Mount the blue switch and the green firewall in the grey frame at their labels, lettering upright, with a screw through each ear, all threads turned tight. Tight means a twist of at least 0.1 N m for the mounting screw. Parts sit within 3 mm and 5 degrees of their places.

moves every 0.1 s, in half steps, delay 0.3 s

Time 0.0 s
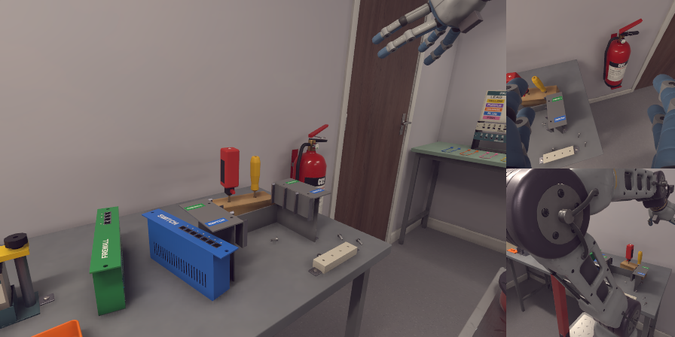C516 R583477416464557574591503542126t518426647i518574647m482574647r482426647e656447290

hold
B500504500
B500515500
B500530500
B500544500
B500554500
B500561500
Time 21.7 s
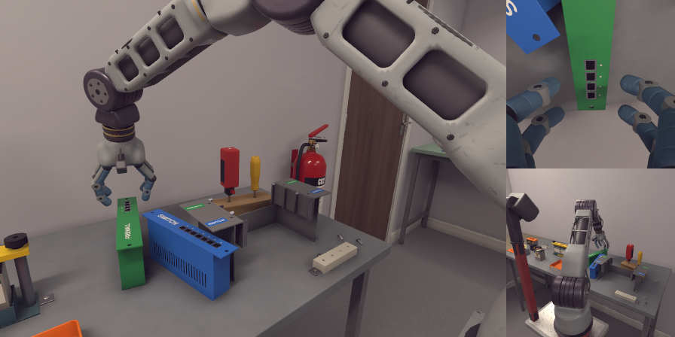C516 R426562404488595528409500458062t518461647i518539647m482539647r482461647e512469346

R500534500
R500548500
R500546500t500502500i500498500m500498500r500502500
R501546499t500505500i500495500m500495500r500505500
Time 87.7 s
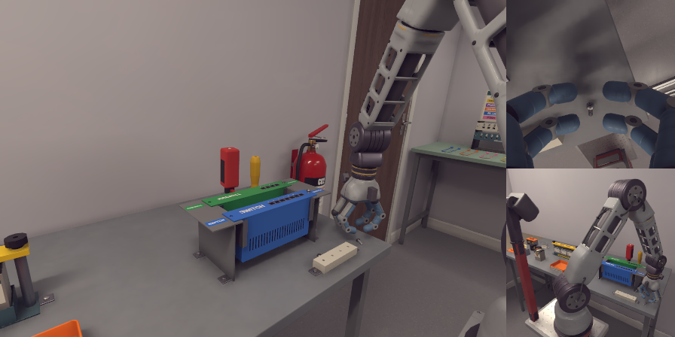C516 R570589418500600500597500525022t518481631i518519631m482520630r482481631e578447367

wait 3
R500514497
R500530497t501501500i500498500m500498500r500502500
R499538499499498501500t501505500i500495500m500495500r500505500
R500532500
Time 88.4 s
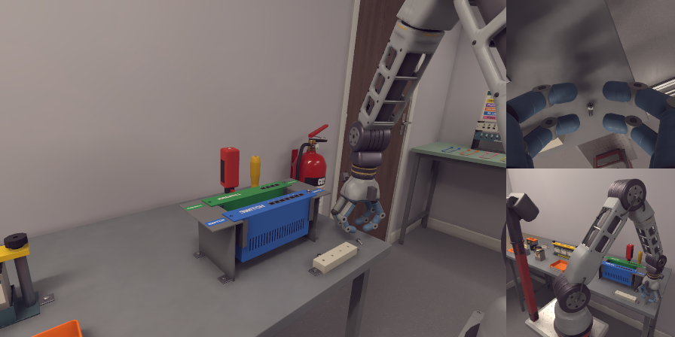C516 R570589419500600500597500525022t518481631i518519631m482520630r482481631e577447367

R500520500t500504500i500495500m500495500r500505500
Rt500503500i500495500m500495500r500505500
Rt500503500i500495500m500495500r500505500
Rt500503500i500495500m500495500r500505500
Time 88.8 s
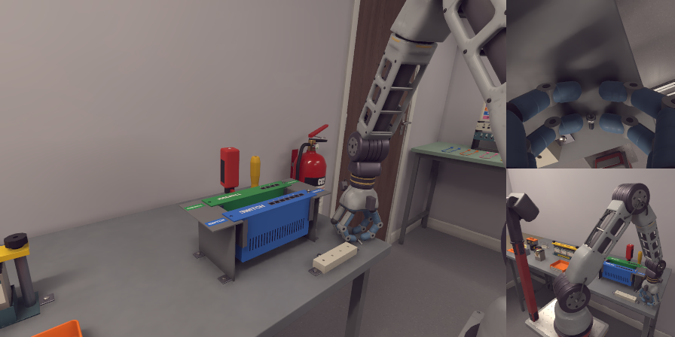C516 R570596418499600500597501526014t519485631i518515631m482516630r482485631e577451371

Rt500504500i500495500m500499500r500501500
Rt500504500i500495500m500501500
Rt500504500i500495500r500500499
Rt500504500
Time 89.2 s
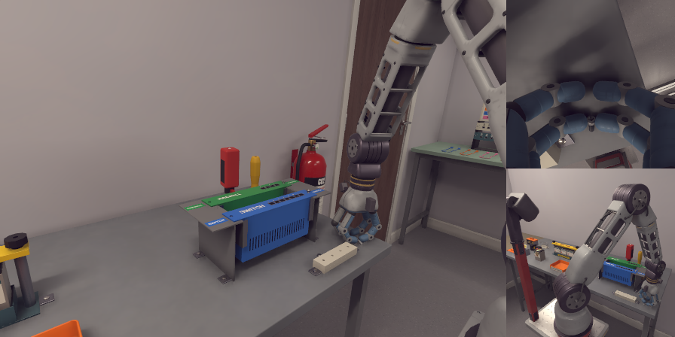C516 R570596418499600500597501526005t519488631i518510631m482512631r482489631e577451372

Rt500504500
Rt500501499i500497498m500496498r500503499
Rt500500498i500496497r500504498
Rt500501498i500495497m500495498r500505498
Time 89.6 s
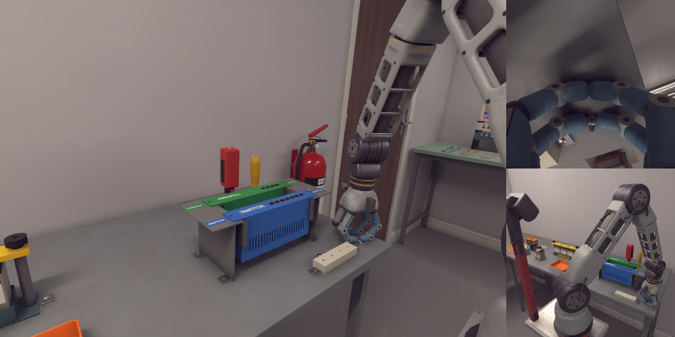C516 R570596418499600500597501526000t519492631i518506631m482513631r482488631e577451372

hold
R501496499r500504499
R504480496
R504460490500494497500
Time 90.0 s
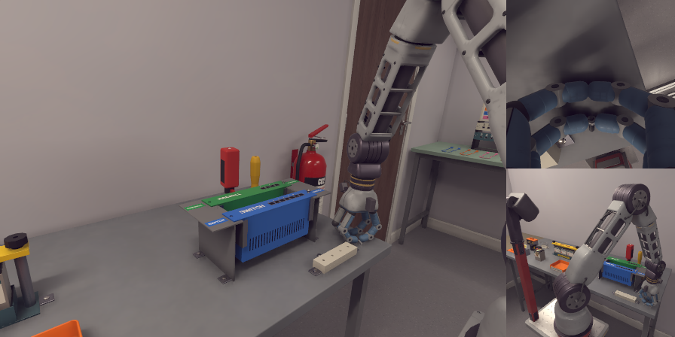C516 R570596418499600500597501526000t519492630i518505630m482511630r482490630e577451372

R501436479503478494500
R494420469506460491500
R482424464507438484500
R472438462507422479500
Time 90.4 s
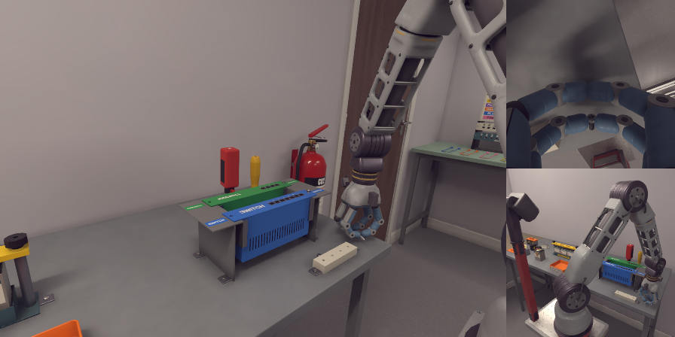C516 R571590417501600500596499529000t519492631i518504630m482511631r482490631e577449369

R467448462505416474500i500497498
R467450462504414473500
R465452461500414472500
R467450460497416469500
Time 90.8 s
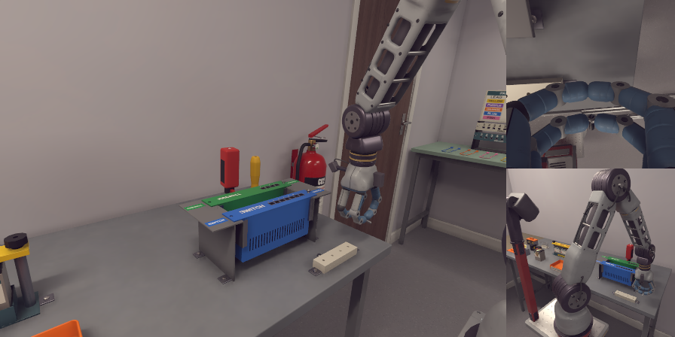C516 R567576410510599508572487568000t519492631i518504630m482511631r482490631e575439352

R467450462494416466500
R467452462491418463500t500501499
R467452462489420462500i500498498
R465452461485420461500
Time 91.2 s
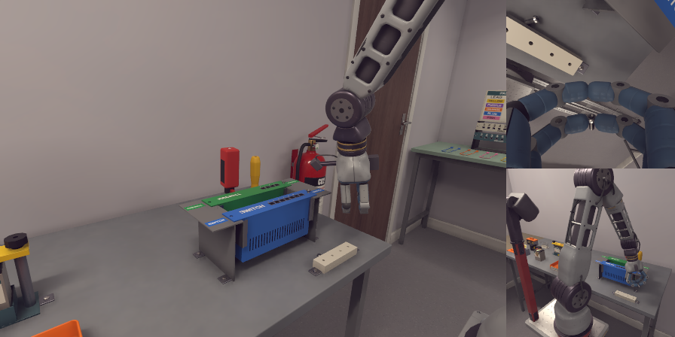C516 R561565402523596518515478596000t519492631i518505630m482511631r482490631e573434337

R465452461482422458500
R465452464481424456500
R467454462478426454500
R467454462477428452500
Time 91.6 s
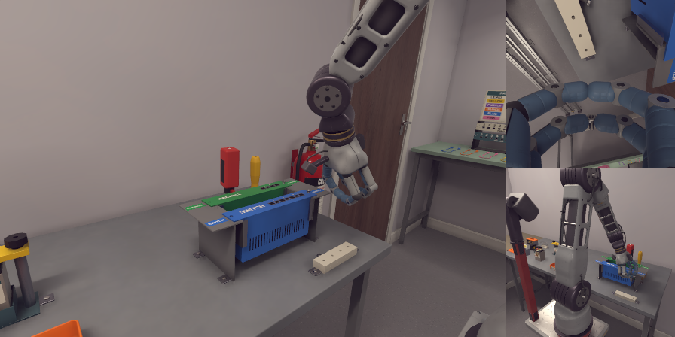C516 R554555394536589528454491588000t519492630i518505630m482511631r482490631e572432326

R461460465474430450500
R458466471472432448500
R454476475468434447500
R452480478467436445500
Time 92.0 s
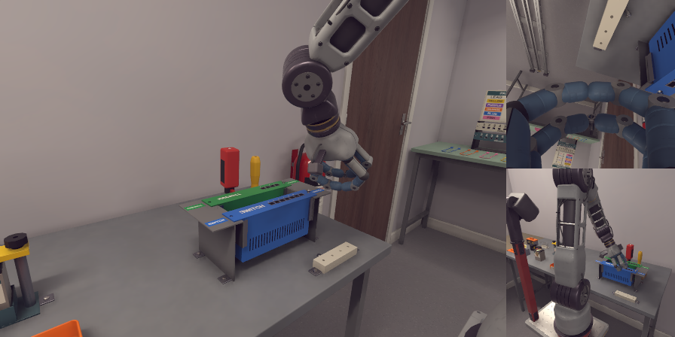C516 R548545387547580537418524552000t519492630i518505630m482511631r482490631e572431320

R445490483464438443500
R440496487464442440500
R438504493462444438500
R435510495461446440500
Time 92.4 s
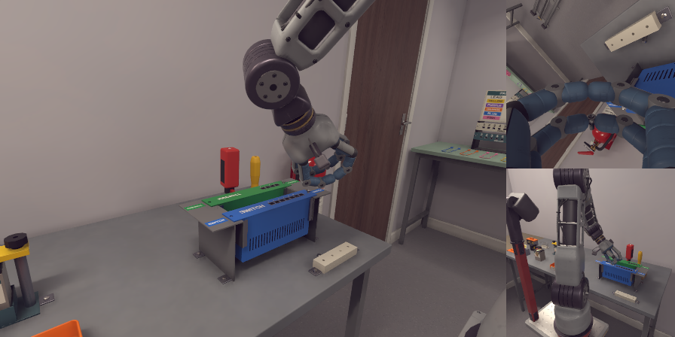C516 R538540382556569545422562502000t519492630i518505630m482511631r482490631e565432320

R432516498457450439500
R432516498456454436500
R431516500455456434500
R432516498454458433500
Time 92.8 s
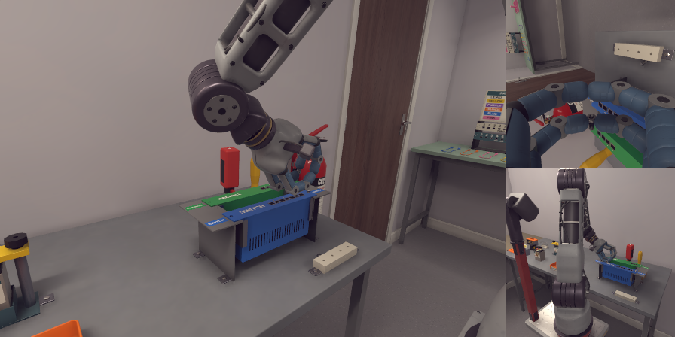C516 R525540381564556552462582457000t519492630i518505630m482511631r482490631e549437323

R431518500452462432500
R432516498451466433500
R432516498451470433500
R435516498452472434500
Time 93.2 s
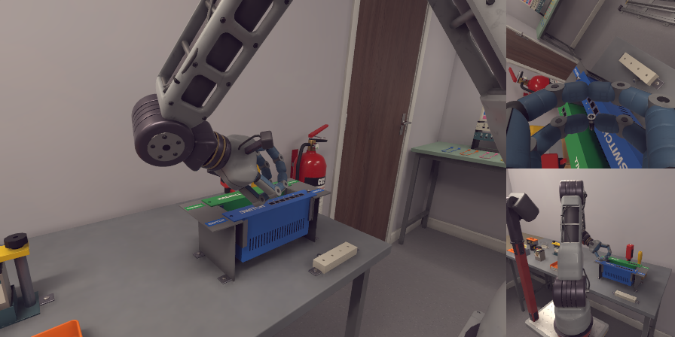C516 R511543381571542557518568428000t519492630i518505630m482511631r482490631e530446326

R442520500457478441500
R456520499465484453500
R473528502478490471500
R486532500490496485500
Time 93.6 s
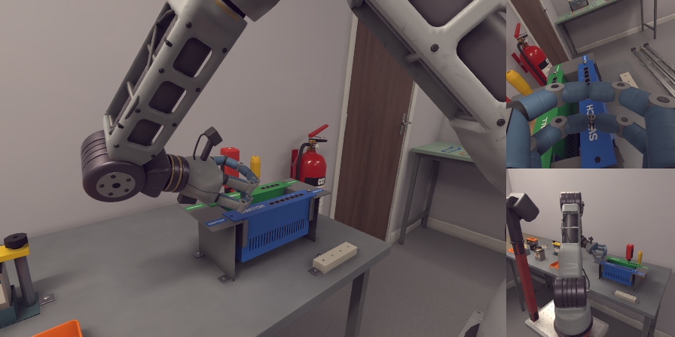C516 R497546381575527560556522420000t519492630i518505630m482511631r482490631e514459327

R497522500
R500510500
hold
hold
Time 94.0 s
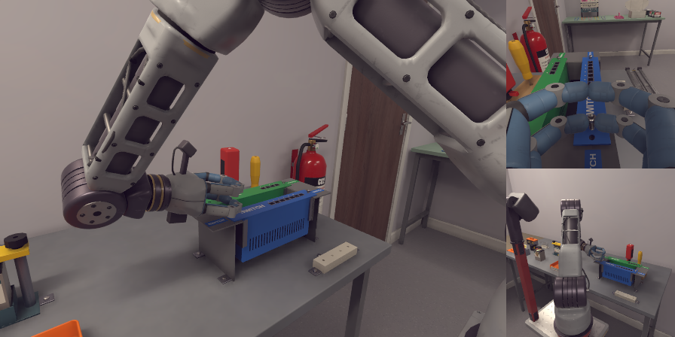C516 R492552381576520561563500422000t519492630i518505630m482511631r482490631e506468328

hold
R497502497
R494506494
R496508496
R500508500
R501506501
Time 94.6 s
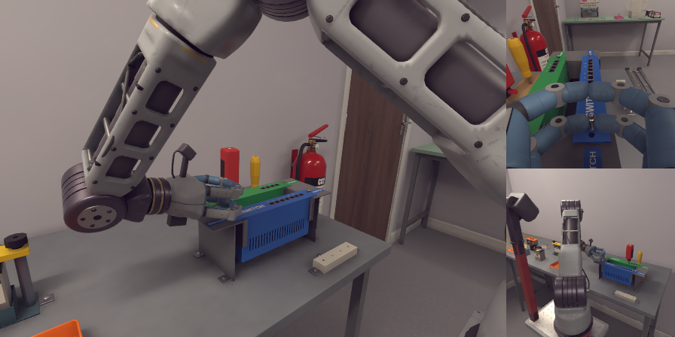C516 R492552381576521561563500422000t519492630i518505630m482511631r482490631e505468328

R501506501
R501506501
R501506501
R500506500
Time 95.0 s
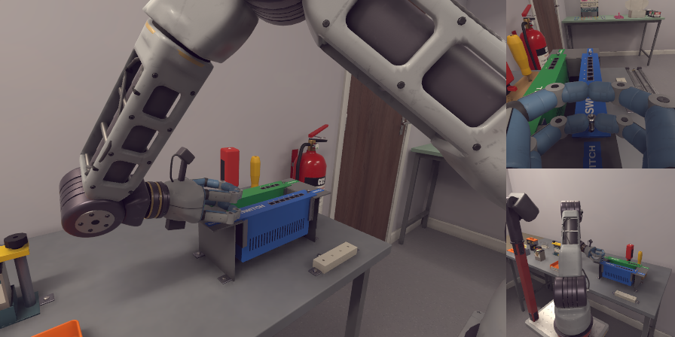C516 R492554380576521561563500422000t519492630i518505630m482511631r482490631e504470328

R500506500
hold
R500502500
hold
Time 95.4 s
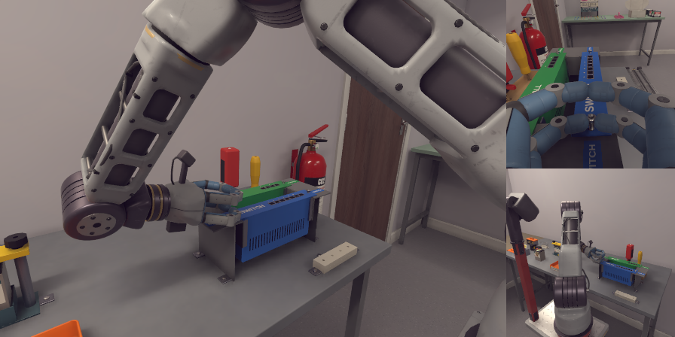C516 R492555381576521561563500422000t519492630i518505630m482511631r482490631e504470328

hold
R500502500i500498499
Rt500498500i500502500m500499499r500500499
R500502500t500492501i500510501m500504500r500495500
Rt500488501i500515500m500508500r500491500
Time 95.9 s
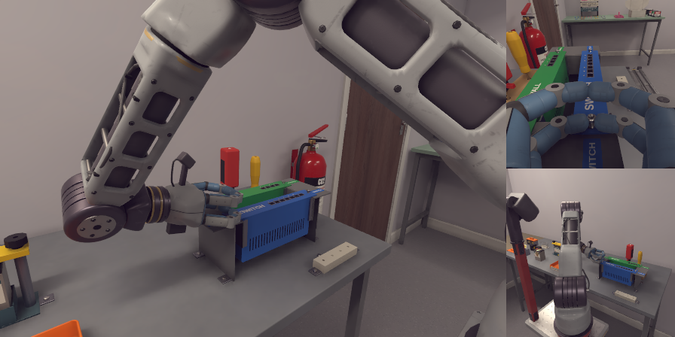C516 R492555381576521561563500422000t519492630i518505630m482511631r482490631e504471328

hold
Rt500495499i500508500
hold
R500498500t500501499i500501500
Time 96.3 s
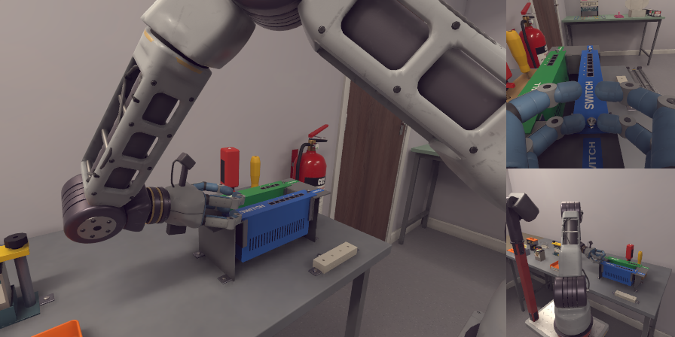C516 R492556381576521561563500422016t519483631i518515630m482516630r482485631e503471328

R497484500
R499468499500500503500t500500501m500501500r500499500
R513458496503502517500i500501500
R534456494505504532500m500501500r500499500
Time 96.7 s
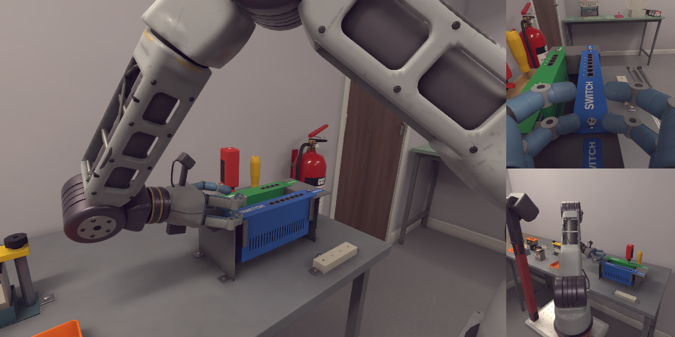C516 R492555381576521561563500422024t519480630i518520630m482519631r482481631e503471328

R558460492506508548500
R573470487508510555500
R580474486508514558500
R582476487505518558500
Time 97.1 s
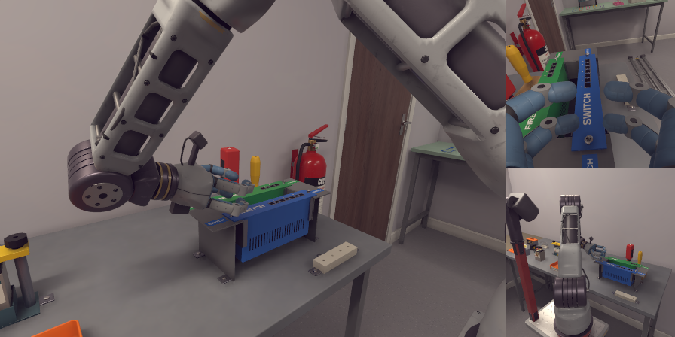C516 R496547380573531561560511421025t519480631i518521630m482520631r482480631e511462326

R579480490504520559500
R576488493501522559500
R566498500500526558500
R560508507500528555500
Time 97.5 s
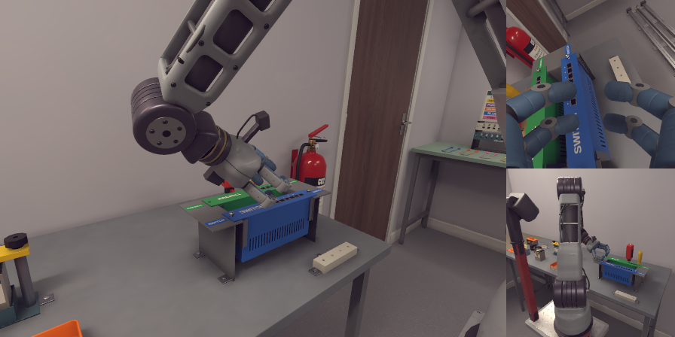C516 R512543377561556555541537417025t519480631i518521630m482520631r482480631e535443323

R551522513497530552500
R547532520494530552500
R539544529491532552500
R532554533491534552500
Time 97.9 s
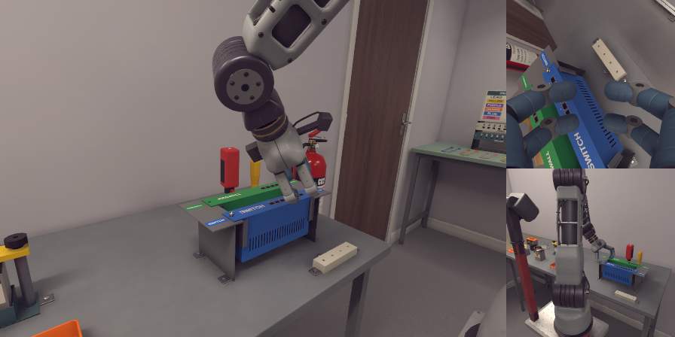C516 R525544377543578546507548412025t519480631i518521630m482520631r482480631e560433319

R526564539488534550500
R525568541487534548500
R522568541482536547500
R522566538481536546500
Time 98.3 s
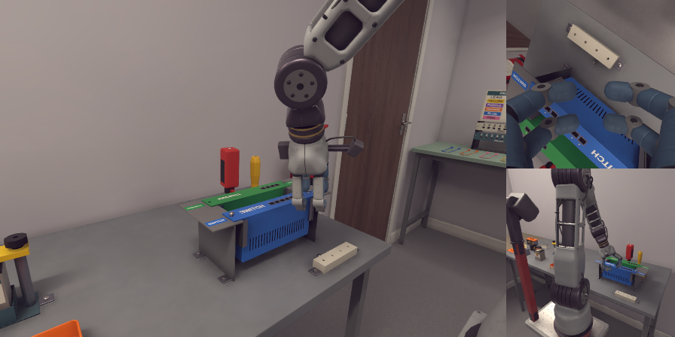C516 R532555382520592533469538413025t519480631i518521630m482520631r482480631e571431319

R519560538482532538500
R518552534484528531500
R515548528482526527500
R513546527483524526500
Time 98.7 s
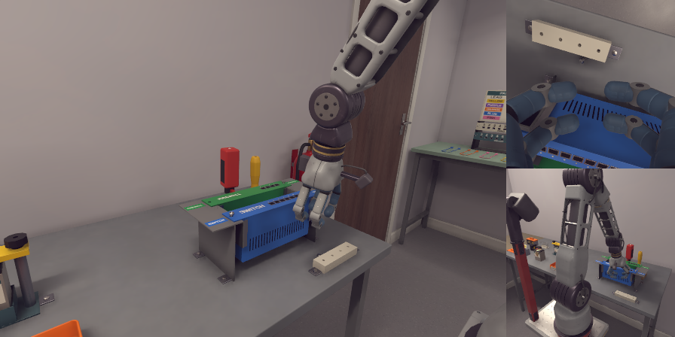C516 R536569390495598519439512421025t519480631i518521630m482520631r482480631e571432328

R507548524489518520500
R502548521492512514500
R497544514494506509500
R496538510
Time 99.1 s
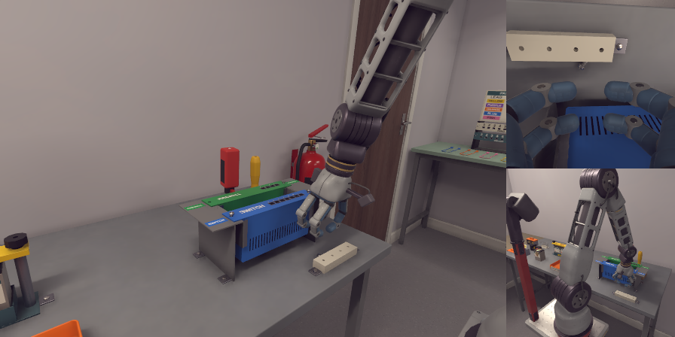C516 R539579396480598509426491434025t519480631i518521630m482520631r482480631e570436343

R497522503
hold
R499500499
hold
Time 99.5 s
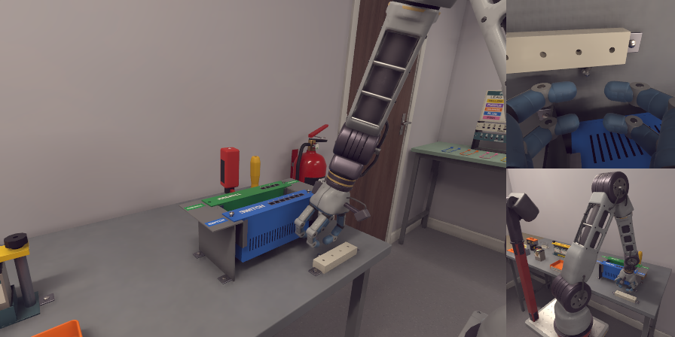C516 R538587398475597507424485437025t519480631i518521630m482520631r482480631e569441354

hold
R500512500
R500526500499498499500t500502500i500499500m500499500r500502500
R499534499t500505500i500495500m500495500r500505500
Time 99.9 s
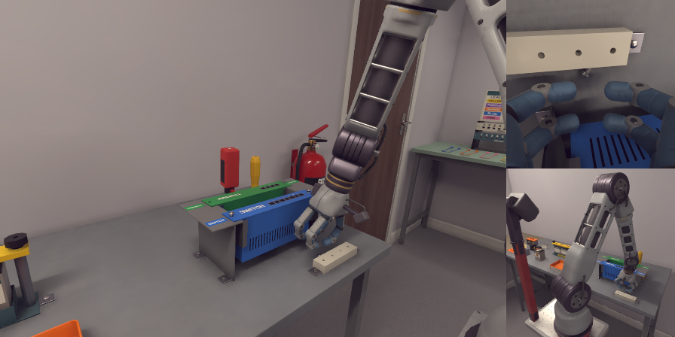C516 R538588398475597507424485437025t519480631i518521630m482520631r482480631e568442355

R497530500500496500500r500505500
R499520501t500504500i500495500m500495500r500505500
R500508500t500503500i500495500m500495500r500505500
Rt500503500i500495500m500495500r500505500
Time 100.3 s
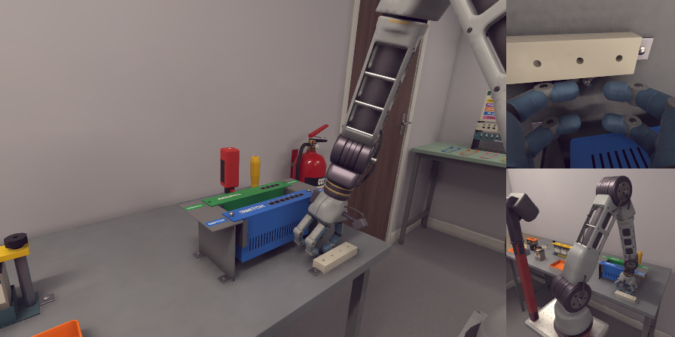C516 R538593398476597506424485436019t519483631i518518630m482518631r482483631e566444359

Rt500503500i500495500m500495500r500505500
R500500500t500504500i500495500m500495500r500505500
Rt500504500i500495500m500495500r500505500
Rt500499500i500501500m500495500r500505500
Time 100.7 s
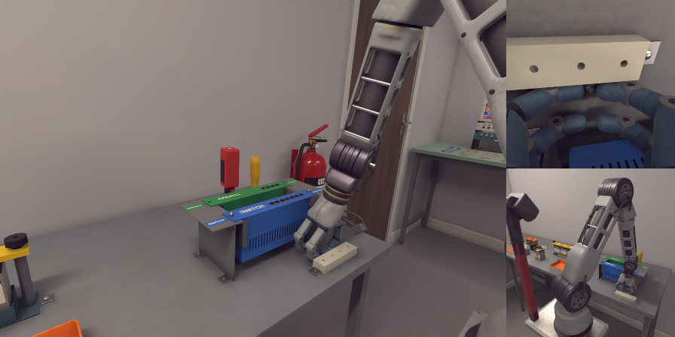C516 R538594398476597506425485435010t519487631i518513630m482512631r482488631e566446362

Rt500500499i500498499m500499499r500501499
Rt500502497i500495497m500497497r500503497
Rt500505496i500492495m500494495r500506495
Rt500506497i500491495m500492495r500508495
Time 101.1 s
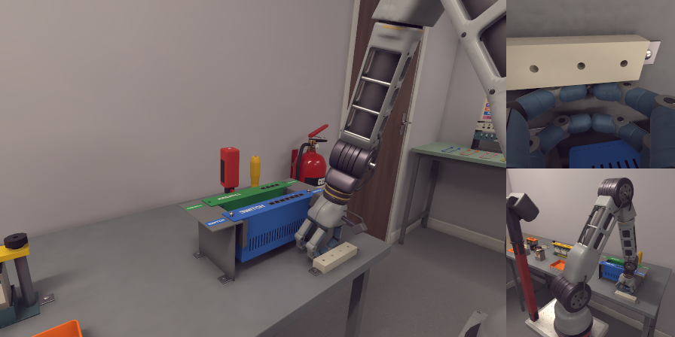C516 R538594398476597506425485435006t519489631i518511631m482507631r482493631e566446362

Rt500504499i500495498m500494497r500506497
Rt500501501i500499501m500498500r500502500
R494500500i500499500r500502499
R487500499t500501500i500498499r500503499
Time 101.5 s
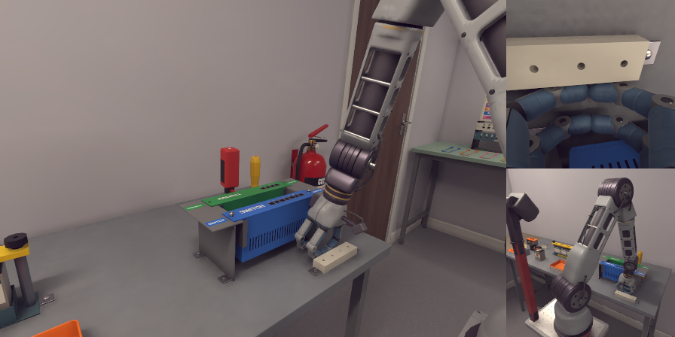C516 R538594398476597506425485435000t519491629i518507628m482506629r482494629e566446362

R483500497m500497498
R486500497t500502499i500497499m500496498r500504498
R490500499
Ri500498499
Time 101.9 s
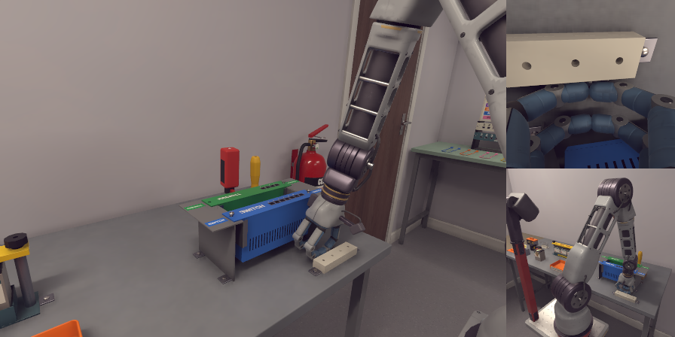C516 R536594398476597506425485435000t519492630i518507629m482507630r482494630e565446361

hold
hold
Rt500501499i500499499m500498499r500502499
Rt500500499i500499500m500499500r500501500
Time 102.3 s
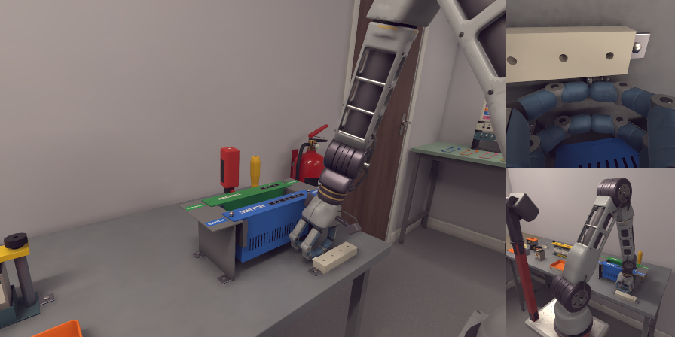C516 R535594397476597506425485435000t519492630i518507630m482506630r482494630e564446361

Rt500499500i500501500m500501500r500499500
hold
Rt500498501i500503501m500503500r500497500
Rt500494501i500506501m500506500r500493500
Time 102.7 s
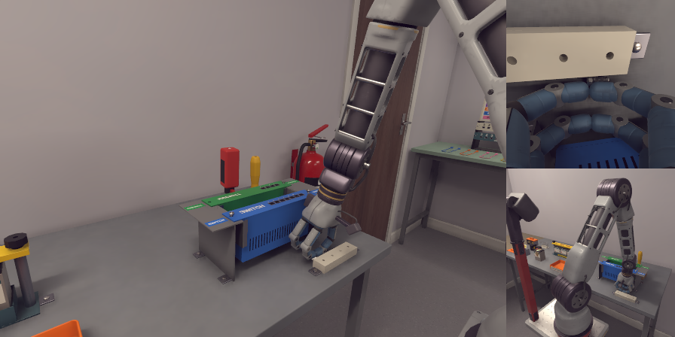C516 R535594397476597506425485435000t519491630i518507630m482507630r482494630e564446361

Rt500491501i500510501m500510500r500490500
Rt500490500i500511500m500511500r500489500
Rt500494500i500508500
hold
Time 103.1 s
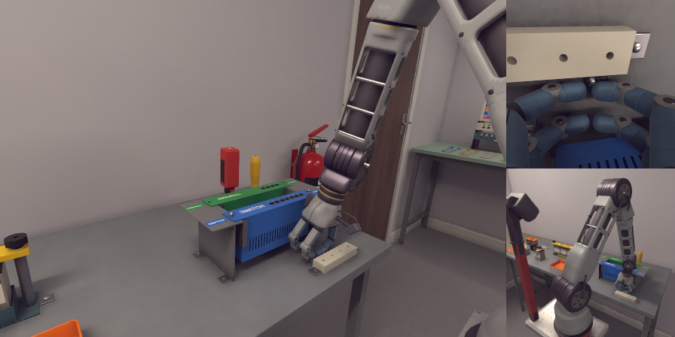C516 R535594398476597506425485435007t519487631i518511630m482511630r482489630e564446361

hold
hold
hold
hold
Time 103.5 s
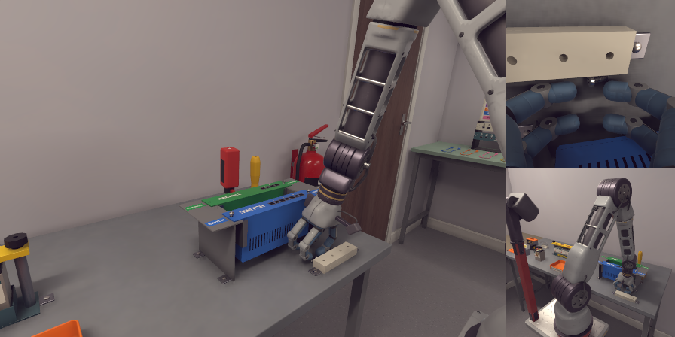C516 R535594397476597506425485435024t519480631i518520630m482520630r482480630e564446361

R501492499t499500500
R504482496
R506474494
R506474494
R506472494
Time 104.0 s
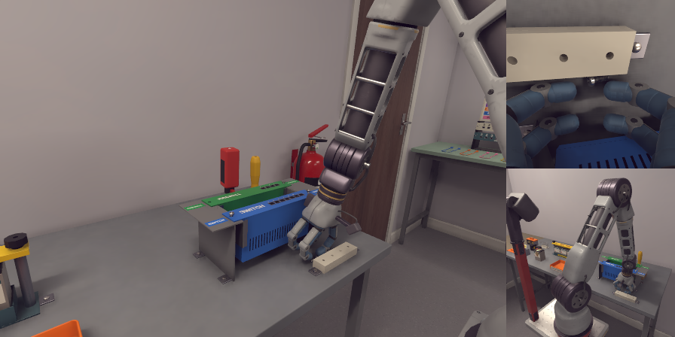C516 R535594397476597506425485435024t519480631i518520631m482520630r482480630e564446361

R504468493
R504466493
R506470494
R504482496
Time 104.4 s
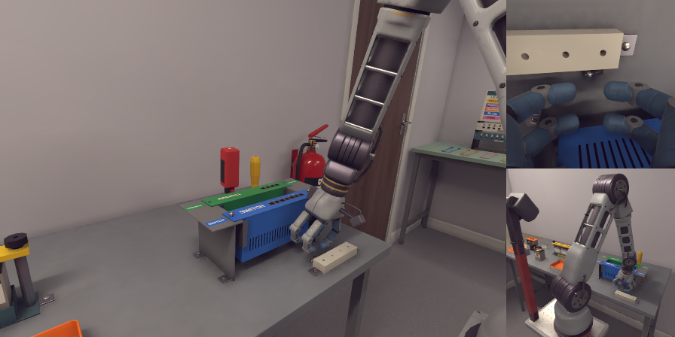C516 R536588396476597506425485435024t518480631i518520631m482520630r482480630e566442355

hold
hold
hold
Rt500496503i500504503m500504503r500496503
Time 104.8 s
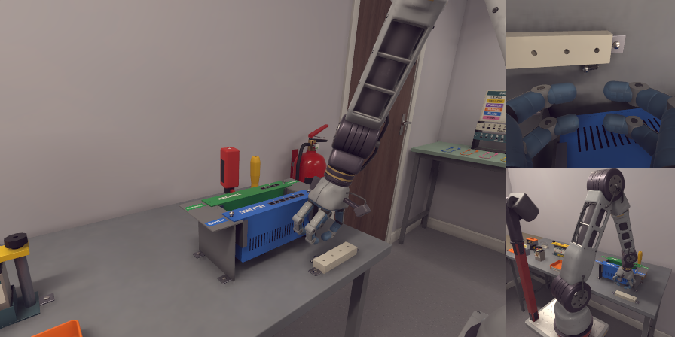C516 R537583395476597506425485435024t518480631i518520631m482520630r482480630e569439349

Rt500478510i500522511m500522511r500478511
Rt501448509i500553511m500553511r500447511
Rt501434498i500571498m500571498r500429498
R500498500t501444488i500561487m500561487r500439487
hold
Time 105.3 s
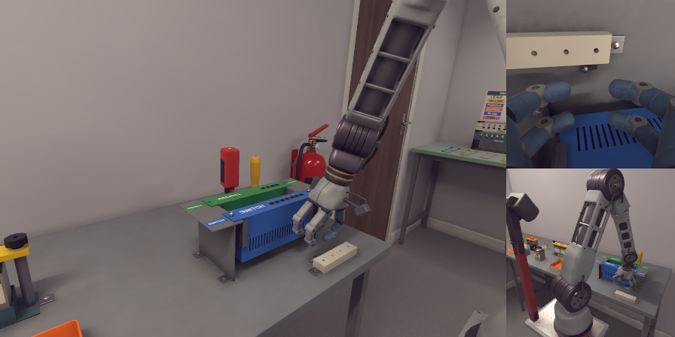C516 R537583395476597506425485435048t518467638i518532638m482532638r482468638e569439349

Rt500486491i500514491r500486491
hold
hold
R498482493499500499500
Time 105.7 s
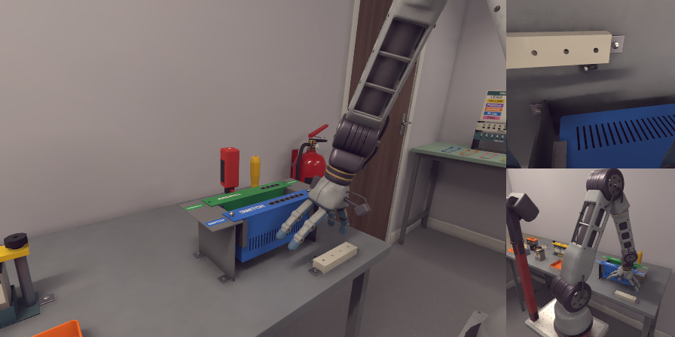C516 R537582395476597506425485435126t519403630i518600631m482600630r482400631e569439349

R497466486496498496500
R492462470493492487500
R488476461487486479500
R487488456484484471500
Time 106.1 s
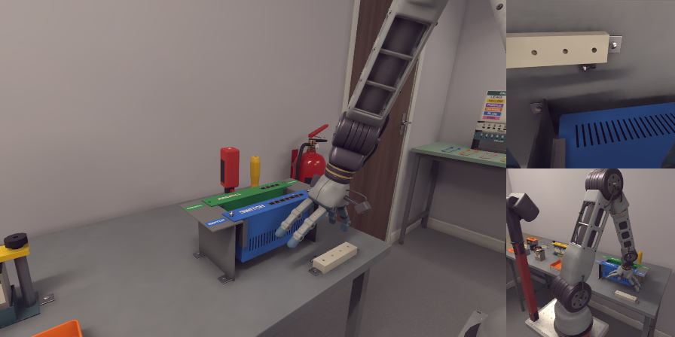C516 R536580394476597506425485435126t519400627i518602629m482601629r482398629e569438348

R487498456481482468500
R485502452480480466500
R484504451477480466500
R484504451474480467500
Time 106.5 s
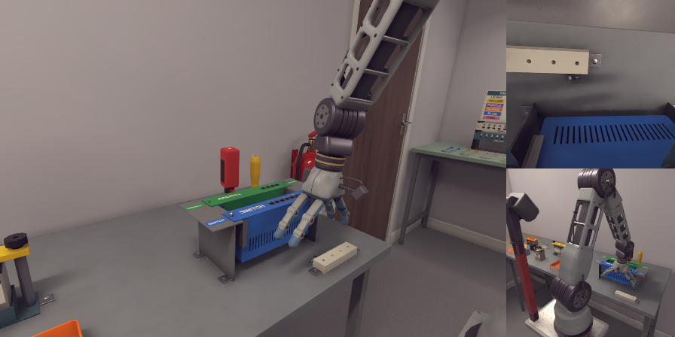C516 R535576386492600495430491430126t519400627i518602629m482601629r482398629e568436341

R485506452473480468500
R487518456475482474500
R489532465481486479500
R494538480487494487500
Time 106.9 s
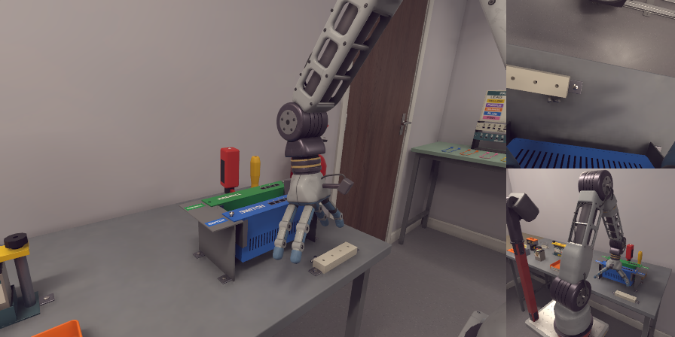C516 R532576376517596479439494421126t519400627i518602629m482601629r482398629e558439344

R497536492494498494500
R499524499
hold
hold
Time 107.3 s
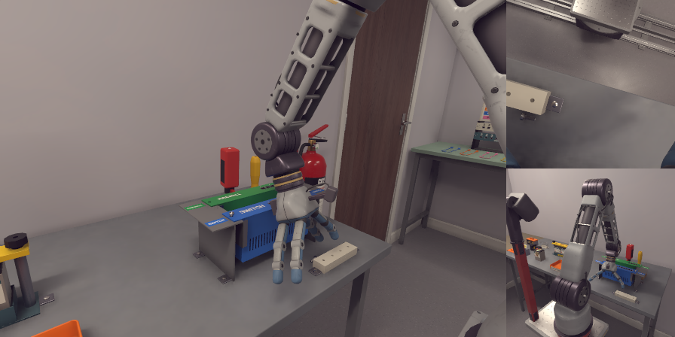C516 R531582369531590470444492417126t519400627i518602629m482601629r482398629e547446350

hold
R501512499
R501524499
R501530499
R500526500
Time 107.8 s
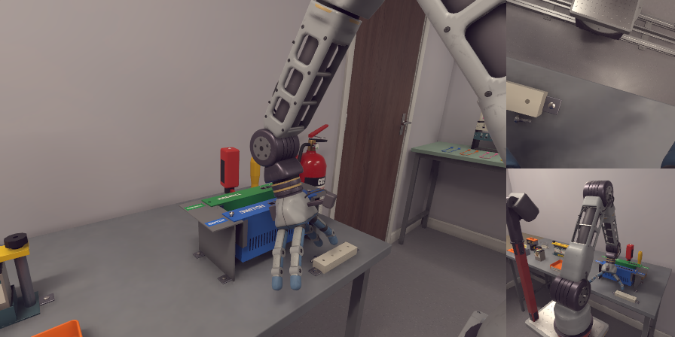C516 R531584369531590470445492417126t519400627i518602629m482601629r482398629e545447352

R500516500500498500500
hold
hold
hold
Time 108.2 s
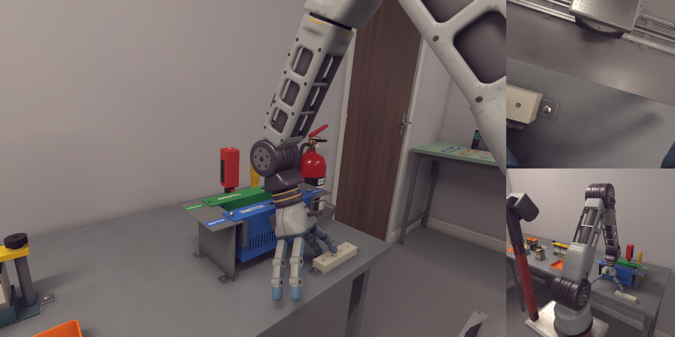C516 R531590369532590470445492417126t519400627i518602629m482601629r482398629e542450354

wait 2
R500502500
hold
R499502499
R497502497
R494502494
